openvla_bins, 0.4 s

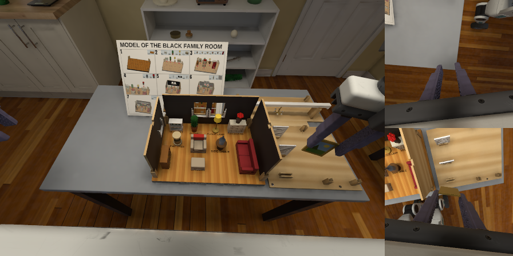R 312 40 377, 1 56 83, 93 30 -21, 49. L -401 1 342, 0 59 81, 20 79 -57, 30. Base. Head 2 54. Camera 563, 0 -59 -81

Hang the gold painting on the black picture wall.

89 108 125 128 188 212 90 128 128 128 128 128 128 60 128 128 128 128 128
